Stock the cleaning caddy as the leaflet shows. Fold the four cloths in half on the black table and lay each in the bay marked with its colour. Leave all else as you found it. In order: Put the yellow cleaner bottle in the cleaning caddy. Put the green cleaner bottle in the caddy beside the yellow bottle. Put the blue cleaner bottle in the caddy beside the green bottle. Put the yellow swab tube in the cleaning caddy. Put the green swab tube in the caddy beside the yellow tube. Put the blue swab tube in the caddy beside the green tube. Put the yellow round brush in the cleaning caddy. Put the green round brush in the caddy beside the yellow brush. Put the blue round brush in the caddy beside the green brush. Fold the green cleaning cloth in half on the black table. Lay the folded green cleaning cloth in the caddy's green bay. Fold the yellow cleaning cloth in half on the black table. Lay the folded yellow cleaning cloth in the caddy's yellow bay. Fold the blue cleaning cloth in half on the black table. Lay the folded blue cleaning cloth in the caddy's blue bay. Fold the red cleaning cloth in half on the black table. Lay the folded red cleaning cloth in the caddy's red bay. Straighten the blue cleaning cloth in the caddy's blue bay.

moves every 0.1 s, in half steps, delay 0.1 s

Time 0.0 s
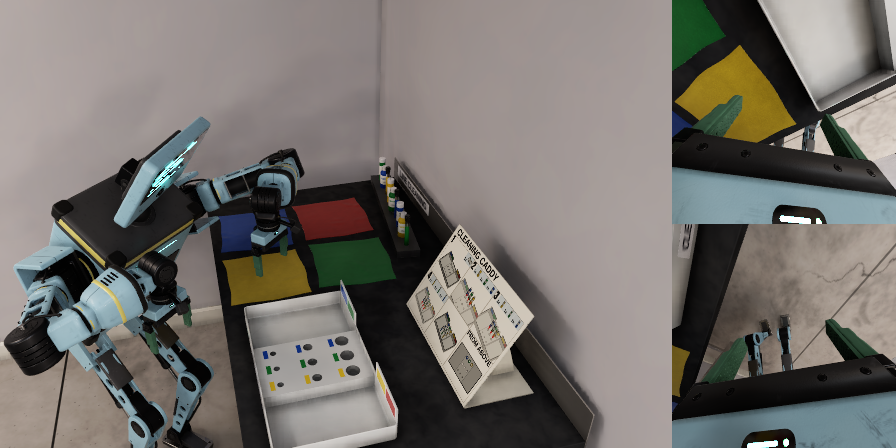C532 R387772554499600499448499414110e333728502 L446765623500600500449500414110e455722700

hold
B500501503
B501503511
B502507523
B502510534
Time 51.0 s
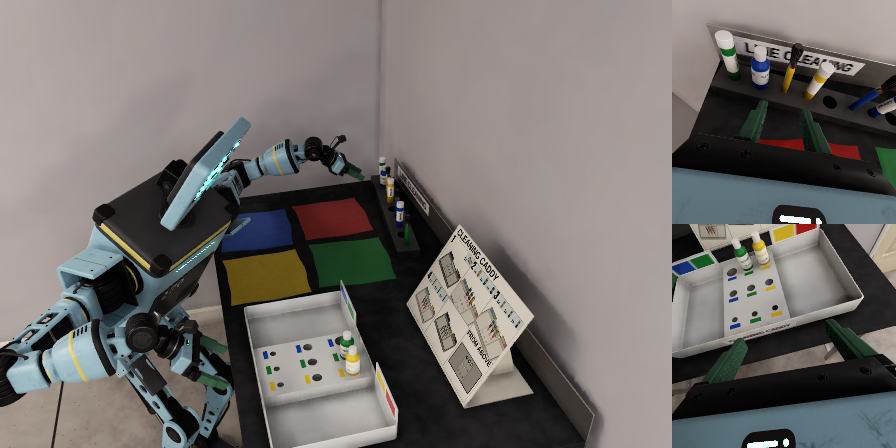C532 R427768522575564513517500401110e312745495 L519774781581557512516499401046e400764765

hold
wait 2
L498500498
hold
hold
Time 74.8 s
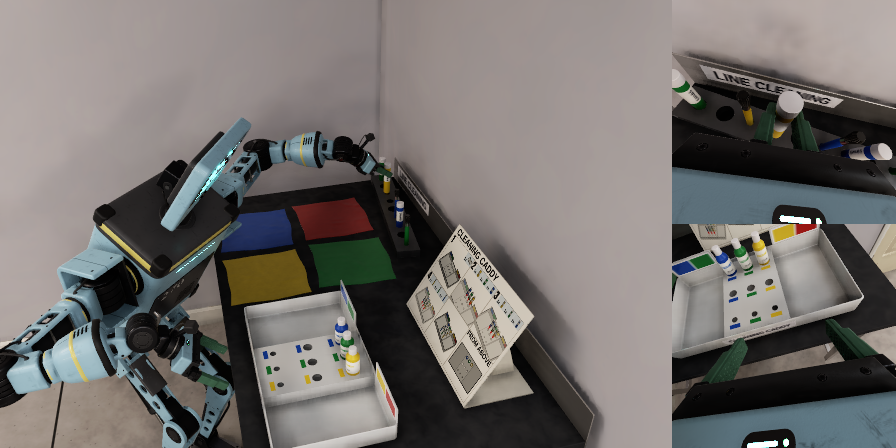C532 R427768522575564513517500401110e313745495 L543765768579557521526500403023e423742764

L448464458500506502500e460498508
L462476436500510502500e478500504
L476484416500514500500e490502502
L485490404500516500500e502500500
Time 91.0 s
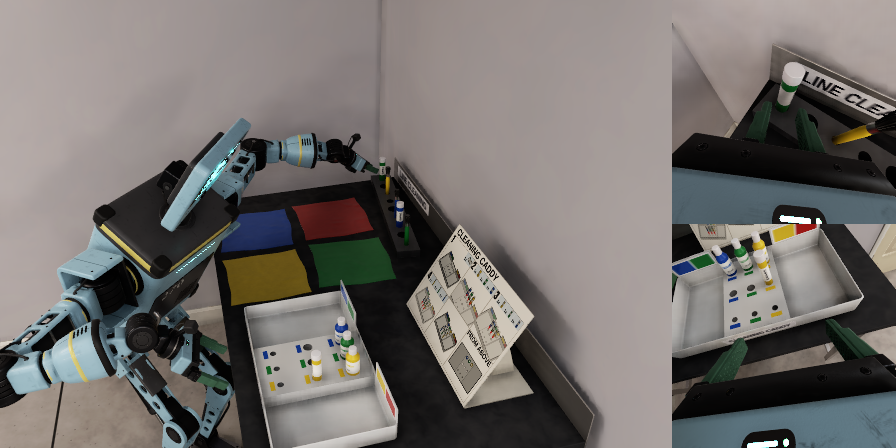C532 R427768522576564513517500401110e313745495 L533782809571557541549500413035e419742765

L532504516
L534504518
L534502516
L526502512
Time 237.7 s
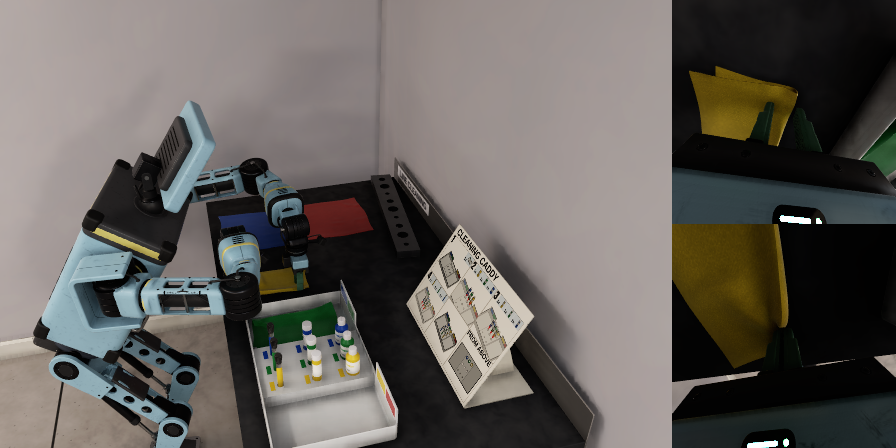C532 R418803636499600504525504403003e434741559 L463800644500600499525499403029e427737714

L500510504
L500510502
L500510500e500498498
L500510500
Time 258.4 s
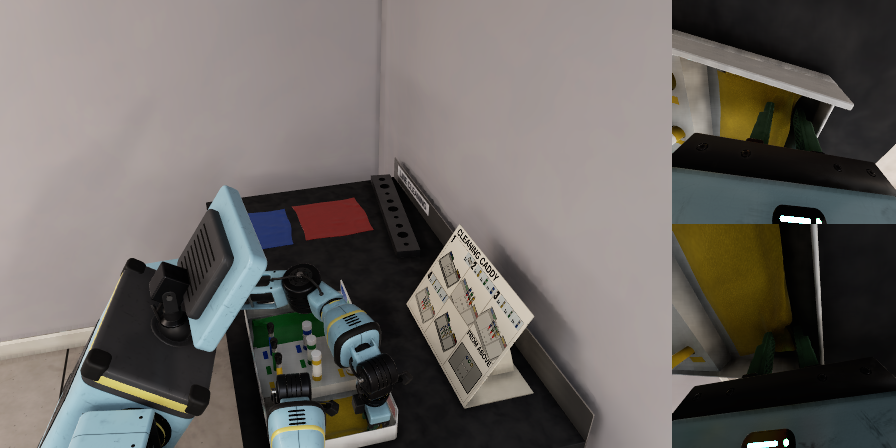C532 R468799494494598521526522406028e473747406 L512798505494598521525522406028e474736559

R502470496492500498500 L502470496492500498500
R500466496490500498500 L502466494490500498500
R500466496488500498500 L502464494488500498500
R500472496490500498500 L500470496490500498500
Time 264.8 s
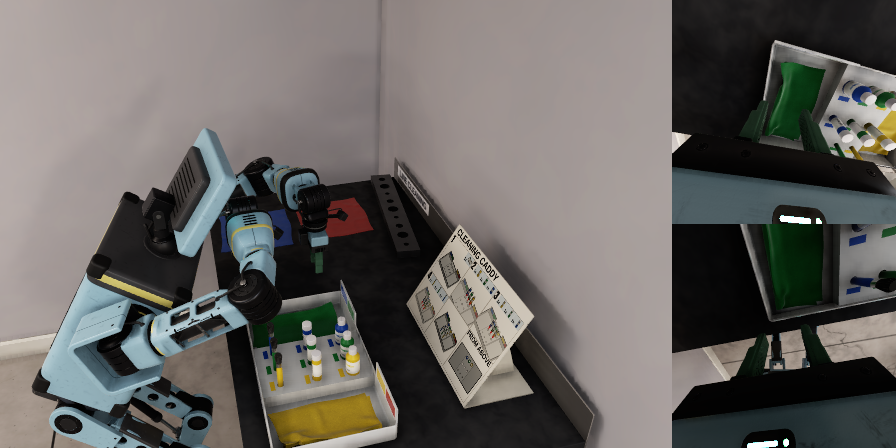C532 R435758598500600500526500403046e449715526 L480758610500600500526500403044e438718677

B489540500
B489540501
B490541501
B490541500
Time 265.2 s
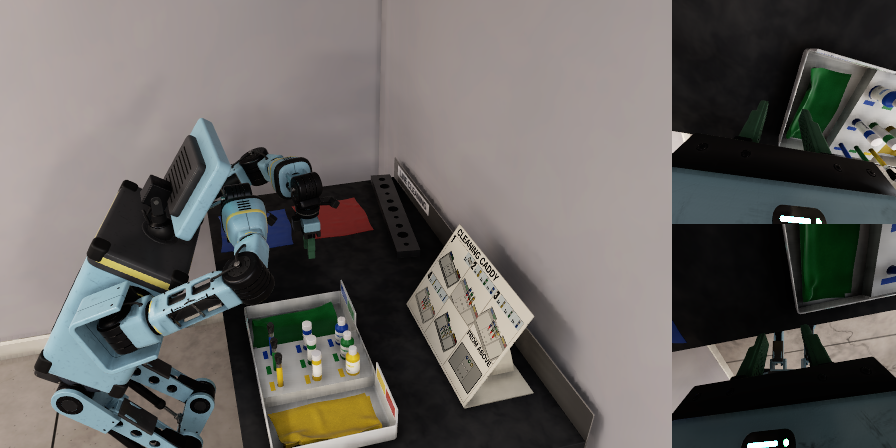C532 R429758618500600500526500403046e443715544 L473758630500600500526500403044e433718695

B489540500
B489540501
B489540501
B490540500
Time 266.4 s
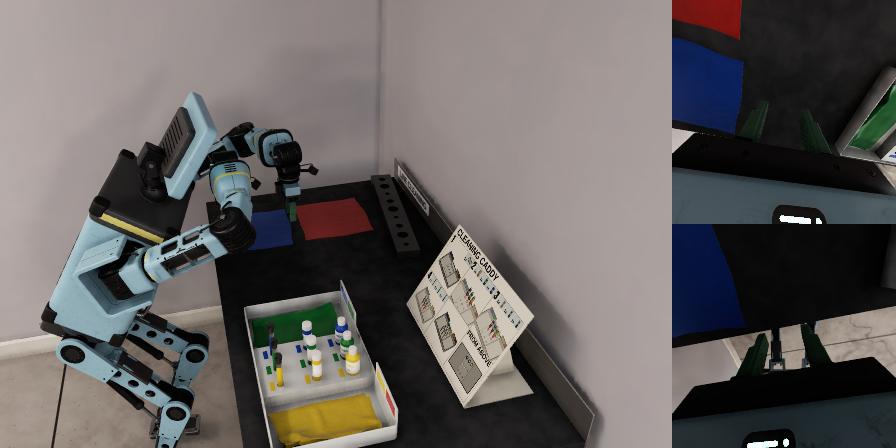C532 R412758670500600500526500403046e427715595 L457758682500600500526500404044e416718747

B491534501
B491533501
B492532500
B492531500
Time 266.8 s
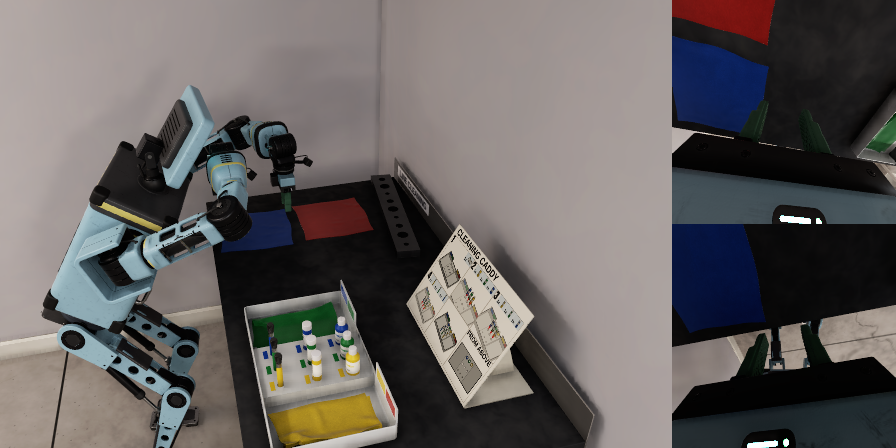C532 R408758685500600500526500404046e422715610 L452758697500600500526500404044e411718762

B492530500
B493528500
B493527500
B493526501
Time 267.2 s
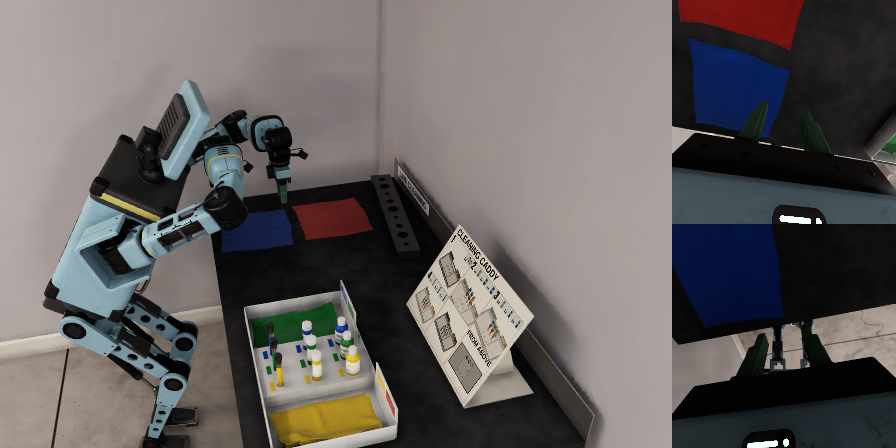C532 R403758698500600500526500404046e418715623 L448758710500600500526499404044e407718775

B493525501
B494523500
B494522500
B495520500
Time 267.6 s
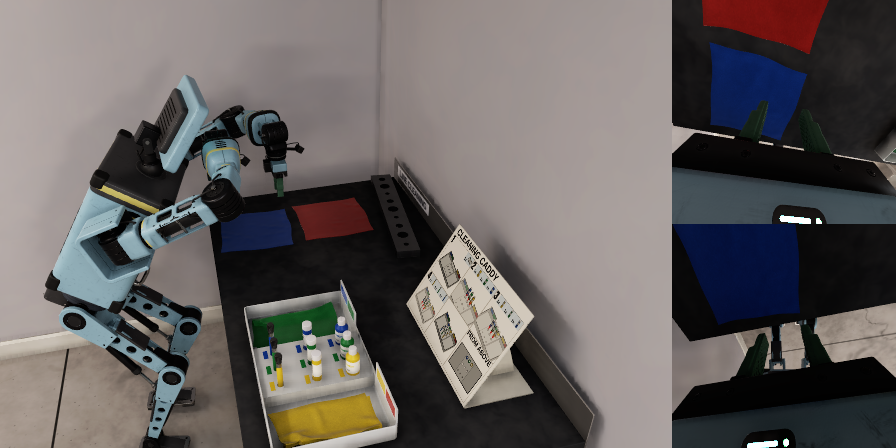C532 R400758709500600500526500404046e415715635 L444758721500600499527499404044e403718786

B495519500
B495518500
B496516500
B497514500
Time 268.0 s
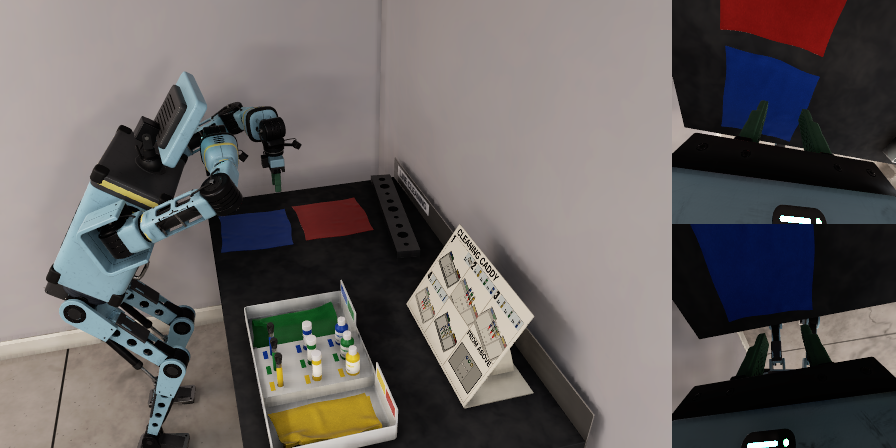C532 R397758717500600500526500404046e412715643 L442758730500600500527500404044e400718794

B497512500
B497511500
B497509501
B498508501
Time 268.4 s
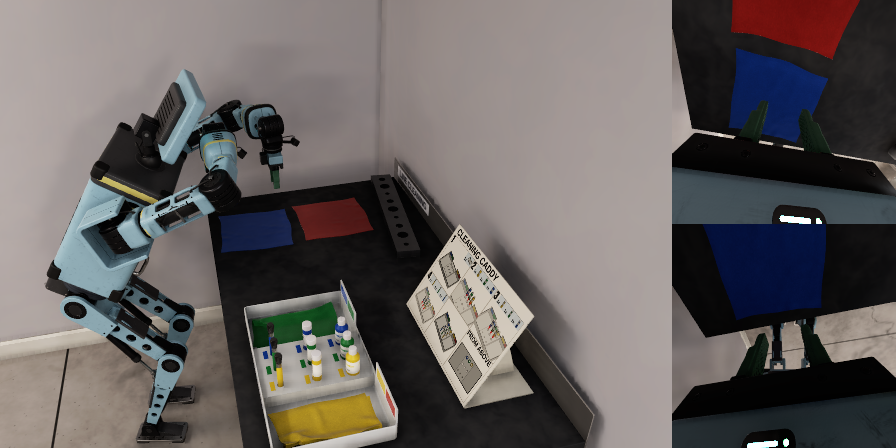C532 R396758722500600500526500404046e410715649 L440758735500600500527500404044e399718800

B498506500
B499504499
hold
hold
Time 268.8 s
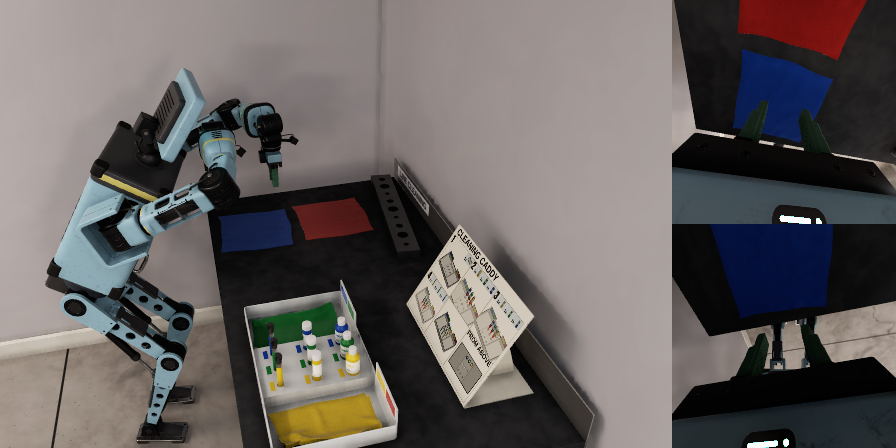C532 R394758726500600500526500404046e409715651 L439758738500600500527499404044e398718802

hold
hold
hold
R500512502 L500512500
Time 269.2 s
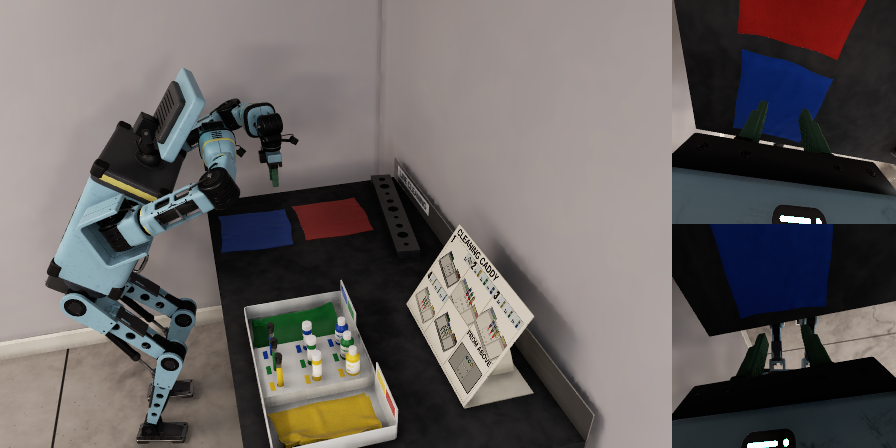C532 R394758726500600500526500404046e409715651 L439758738500600500527500404044e398718802

R500526502500502500500 L502526498500502500500
R502544504500504500500 L504544498500504500500
R502558504500504500500 L504558500500504500500
R504566504500504500500 L504566500500504500500
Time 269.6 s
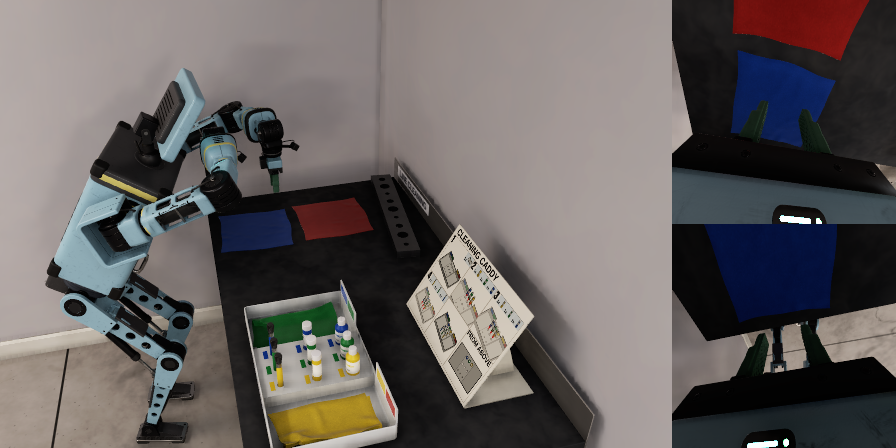C532 R395766726500600500525500403046e410717652 L440765738500600499525499403044e399721803

R502566504500504500500 L504566498500504500500
R502566506500504500500 L504566498500504500500
R502566506500504500500e508528506 L504566498500504500500e506528500
R502566506500504500500e506526504 L504566498500504500500e506526502
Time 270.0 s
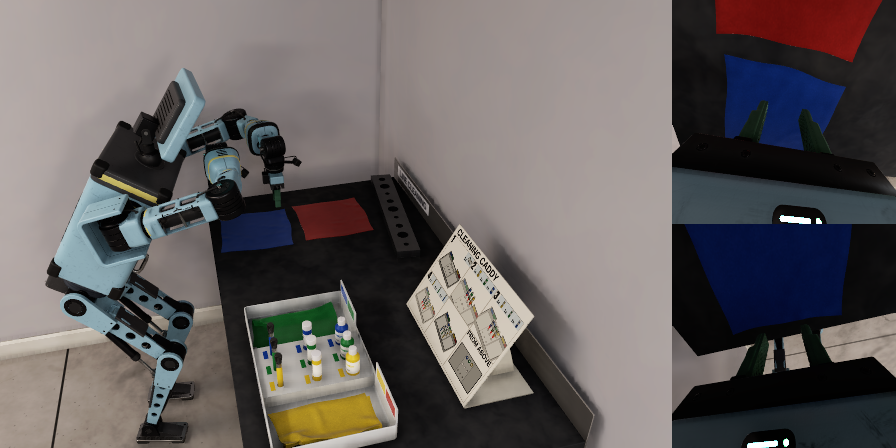C532 R395780727500600500522500402046e413725653 L440780737500600500522500402044e400729804

R502564504500506500500 L504564498500504500500e506528500
R502564504 L504564498500504500500
R502560504500504500500 L504560498500504500500
R502546504 L502548498500504500500
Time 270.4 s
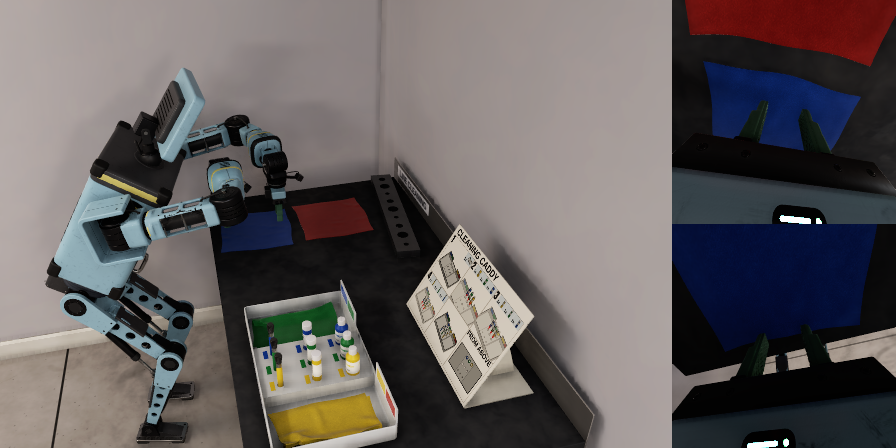C532 R395795728500600500519500402046e414732654 L441794737500600500518500402044e402735804

R502530502 L502532498
R500520500 L500520500
R500516500 L500516500
R500514500 L500514500
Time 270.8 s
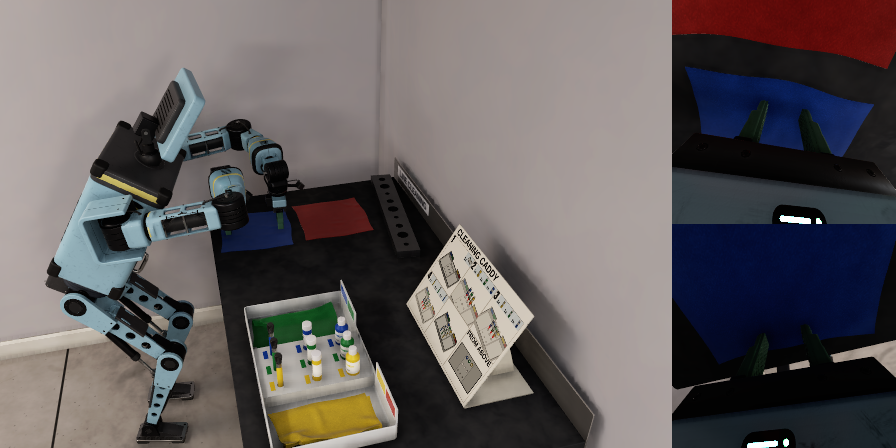C532 R395801729500600500518500402046e415736655 L441801737500600500517500401044e402739804

R500514500 L500514500
R500510500 L500510500
R500508500 L500506500
hold
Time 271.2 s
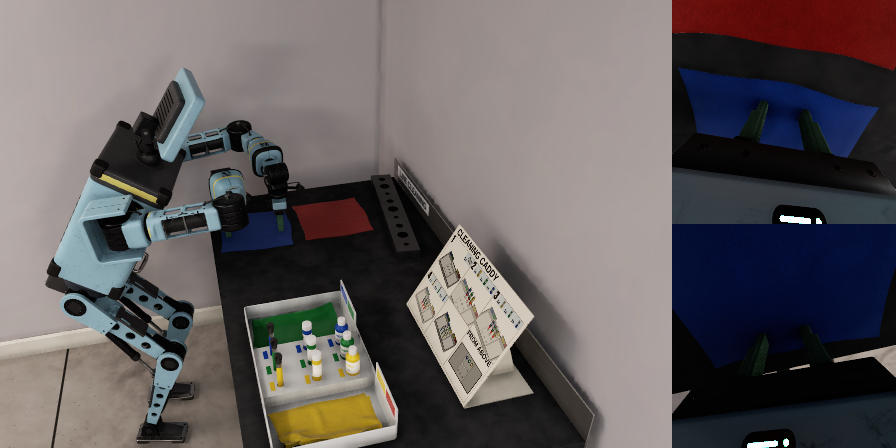C532 R395803729500600500518500402046e415738655 L441803737500600500517500401044e403740804

L500508500
hold
L500508500500500500500
R500508500502502500493 L500508500500500500496
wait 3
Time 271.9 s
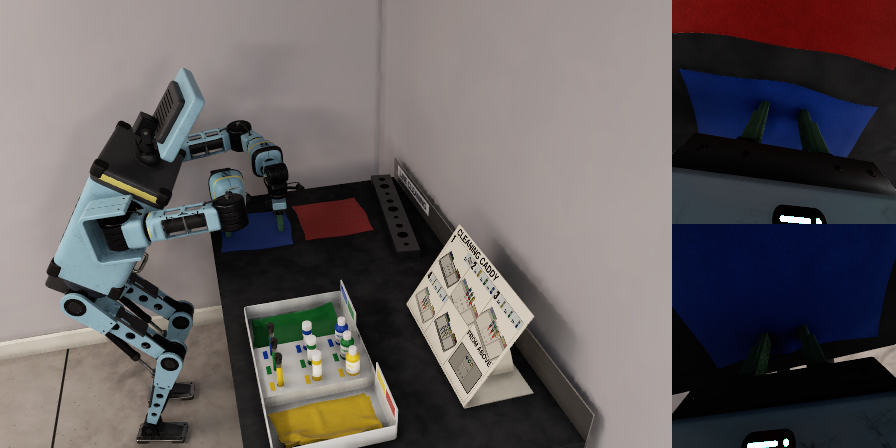C532 R396803728500600500517500401040e415738655 L441803736500600500517500401041e403740804

R500508502500500500495 L500508502500500500494
hold
R500508502502500500495 L500508500500500502496
hold
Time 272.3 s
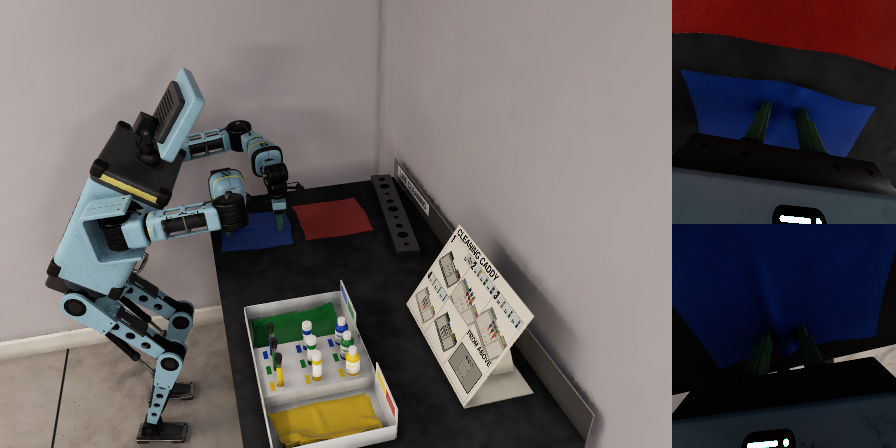C532 R395803728500600499517499401036e415737655 L441803737501600500517500401035e403740804

hold
R500508502500500502495 L500508502500500500494
hold
hold
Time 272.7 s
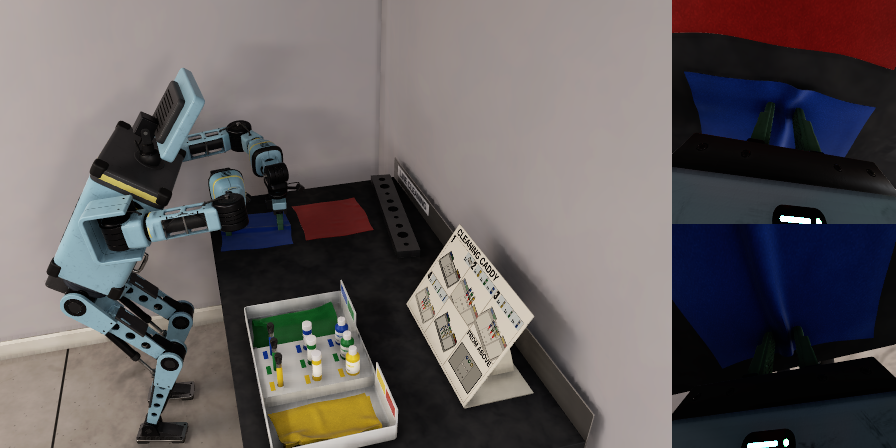C532 R395803728500600499517499401027e415738655 L441803736500600500517500401027e403740804

hold
R500508502502500500495 L500508502500500500496
hold
hold
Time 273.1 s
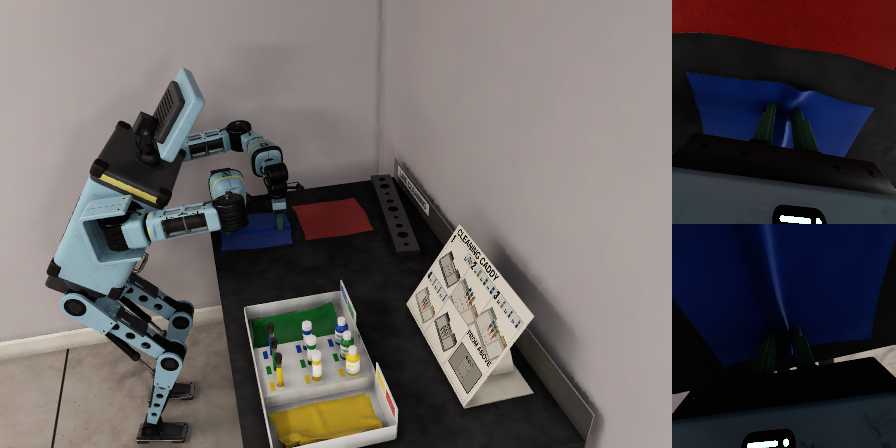C532 R395803728500600500517500401023e415738655 L441803737501600500517500401023e403740804

hold
R500508502500500500494 L500508500500500502494
hold
hold
hold
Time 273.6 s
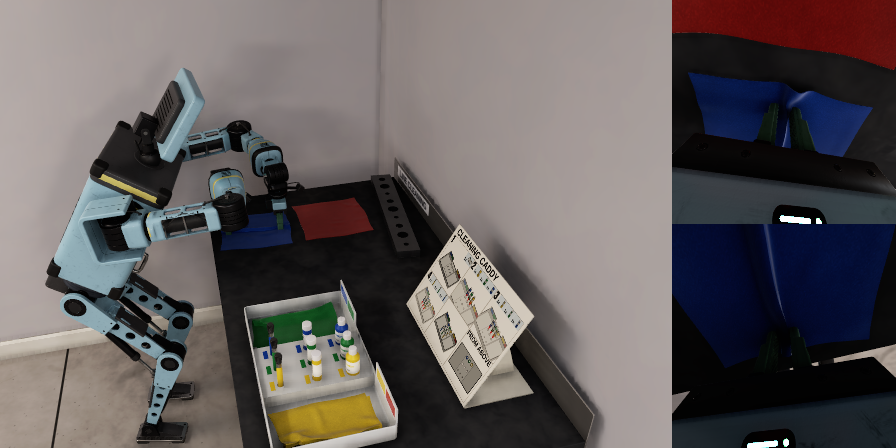C532 R395803729500600499517499401017e415738655 L441803737500600500517500401018e403740804

R500508502502500500496 L500508500500500500495
hold
hold
hold
R500508502500500500495 L502508502500500500495
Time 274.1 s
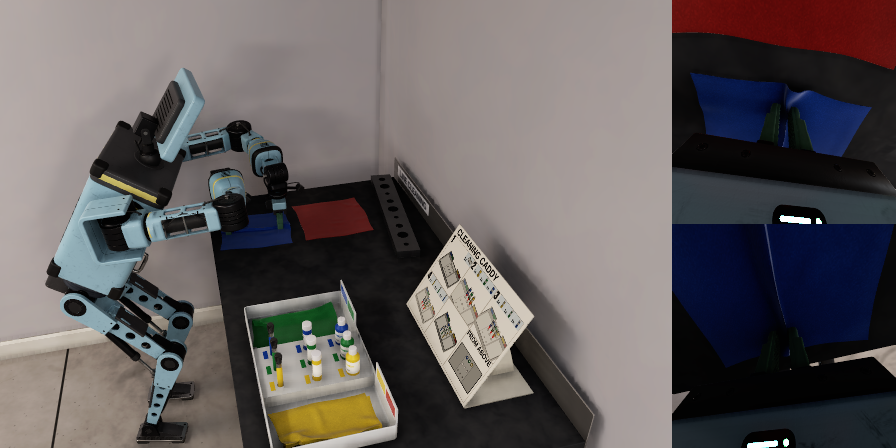C532 R395803729500600500517500401014e415738655 L441803736500600500517500401013e403740804

hold
R500508500500500502497 L500508502500500502497
hold
R500508500500500500497 L500508502500500500497
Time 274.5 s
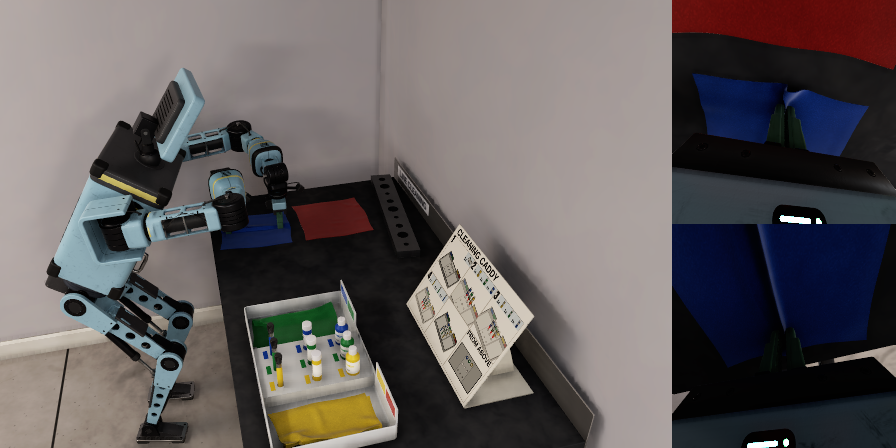C532 R395803729500600500517500401008e415738655 L441803736500600500517500401002e403741803

hold
hold
L500508502502500502504
R500510498500500502497
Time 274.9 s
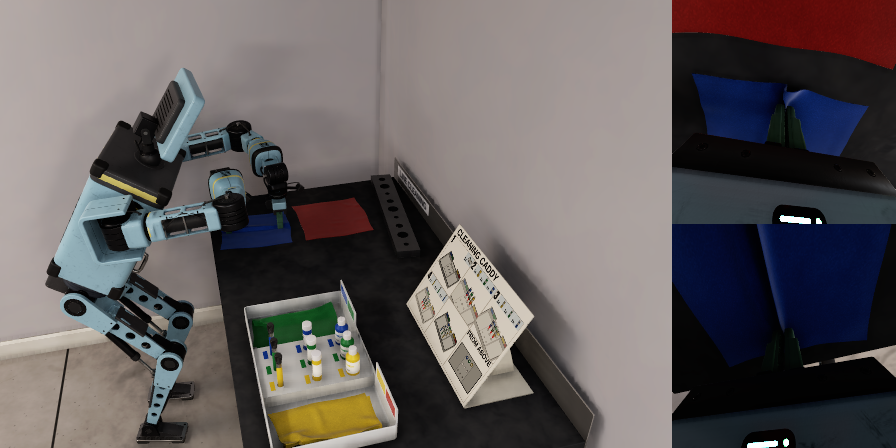C532 R396803729501600500517500401004e415737655 L441803736500600499517499401002e403741804

L500508502500500500500
hold
hold
hold
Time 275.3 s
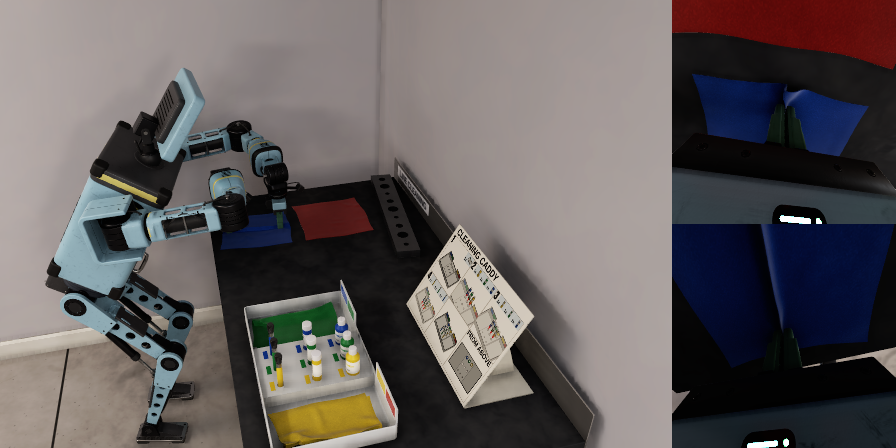C532 R396803729501600501517501401002e415738655 L441803736500600499517499401002e403741804

R496504494496500502504 L500504504
R496500494 L500498504
R498490496 L500488502
R498480496 L500478500
R500474496498500502500 L500472500
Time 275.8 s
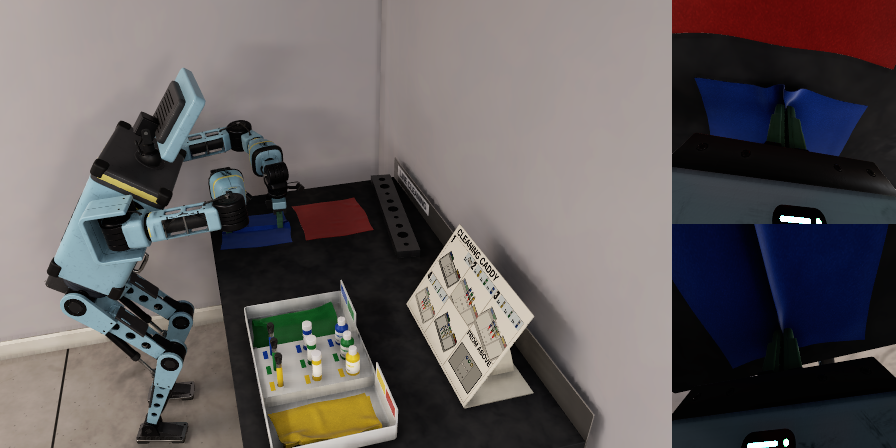C532 R396802729500600500517500401002e415737655 L441802737500600500517500401002e402740804

R500472498 L500470502
R500468502500500502500 L500470502502498502500
R500466502502500502500 L500468504504498502500
R500462504506500502500 L500462504506500500500
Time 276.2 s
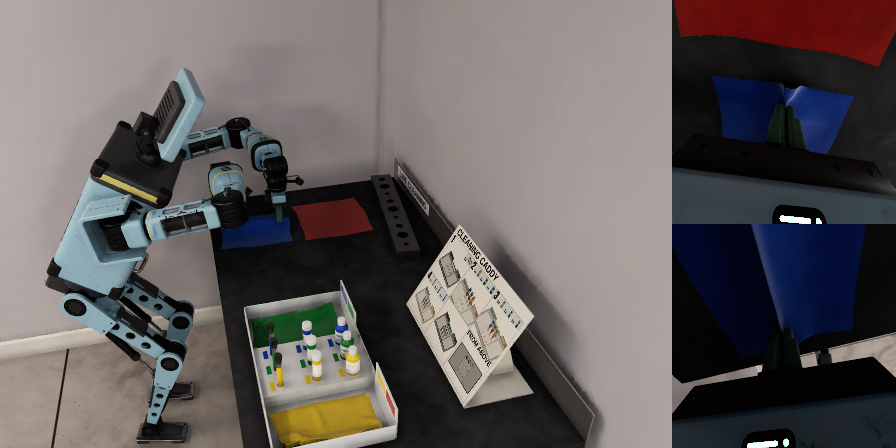C532 R396796728499600499517499401002e415734655 L441796737500600501518501402002e402737804

R498460508508500502500 L498458508508502502500
R498458512510500502500 L498458510510500502500e498464488
R498458514512500502500 L498458512512500502500e496466490
R496460518512500502500e496480494 L498458516512500502500
